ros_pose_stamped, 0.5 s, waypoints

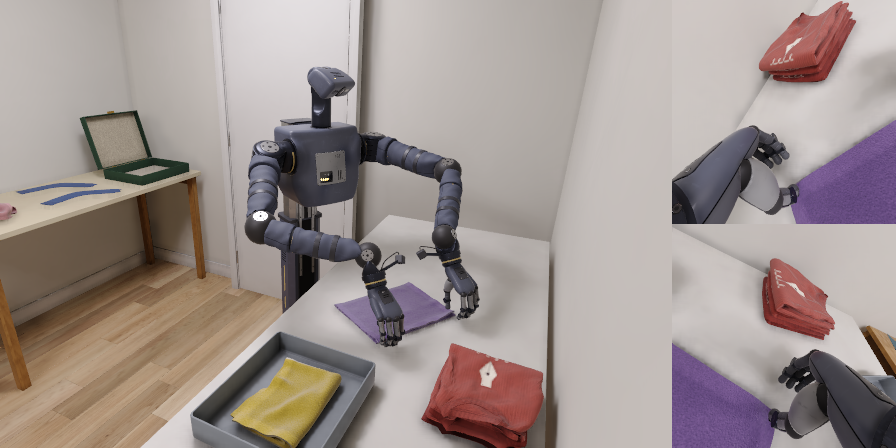R 657 -161 38, -8 0 -100, 100 -5 -8, 38, tips 15 20 124, 21 73 126, 4 73 125, -13 74 122, -28 75 109. L 669 87 37, -8 1 -100, -100 5 8, 37, tips 15 -21 124, 21 -73 125, 4 -73 125, -13 -74 122, -27 -75 109. Base. Camera 1394 -840 742, -77 52 -36, 56 83 2
right_pose: {position: {x: 0.6566, y: -0.1612, z: 0.0382}, orientation: {x: -0.723, y: -0.690, z: 0.027, w: 0.028}}
right_gripper: {position: 0.0379}
right_thumb: {thumb_x: 0.0148, thumb_y: 0.0204, thumb_z: 0.1243}
right_index: {index_x: 0.0210, index_y: 0.0732, index_z: 0.1255}
right_middle: {middle_x: 0.0039, middle_y: 0.0732, middle_z: 0.1254}
right_ring: {ring_x: -0.0126, ring_y: 0.0739, ring_z: 0.1218}
right_little: {little_x: -0.0276, little_y: 0.0753, little_z: 0.1092}
left_pose: {position: {x: 0.6691, y: 0.0867, z: 0.0372}, orientation: {x: 0.689, y: -0.724, z: -0.030, w: 0.026}}
left_gripper: {position: 0.0372}
left_thumb: {thumb_x: 0.0146, thumb_y: -0.0210, thumb_z: 0.1242}
left_index: {index_x: 0.0207, index_y: -0.0730, index_z: 0.1250}
left_middle: {middle_x: 0.0039, middle_y: -0.0733, middle_z: 0.1252}
left_ring: {ring_x: -0.0126, ring_y: -0.0736, ring_z: 0.1217}
left_little: {little_x: -0.0273, little_y: -0.0754, little_z: 0.1094}
base: {forward: 0.0000, left: 0.0000, turn_left: 0.000}

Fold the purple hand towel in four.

right_pose: {position: {x: 0.6670, y: -0.1616, z: 0.0477}, orientation: {x: -0.723, y: -0.690, z: 0.012, w: 0.013}}
right_gripper: {position: 0.0383}
right_thumb: {thumb_x: 0.0149, thumb_y: 0.0200, thumb_z: 0.1244}
right_index: {index_x: 0.0209, index_y: 0.0737, index_z: 0.1255}
right_middle: {middle_x: 0.0040, middle_y: 0.0726, middle_z: 0.1254}
right_ring: {ring_x: -0.0126, ring_y: 0.0740, ring_z: 0.1217}
right_little: {little_x: -0.0275, little_y: 0.0752, little_z: 0.1092}
left_pose: {position: {x: 0.6793, y: 0.0862, z: 0.0468}, orientation: {x: 0.689, y: -0.725, z: -0.014, w: 0.012}}
left_gripper: {position: 0.0374}
left_thumb: {thumb_x: 0.0147, thumb_y: -0.0209, thumb_z: 0.1243}
left_index: {index_x: 0.0207, index_y: -0.0726, index_z: 0.1250}
left_middle: {middle_x: 0.0039, middle_y: -0.0738, middle_z: 0.1252}
left_ring: {ring_x: -0.0126, ring_y: -0.0731, ring_z: 0.1217}
left_little: {little_x: -0.0273, little_y: -0.0750, little_z: 0.1094}
base: {forward: 0.0000, left: 0.0000, turn_left: -0.001}
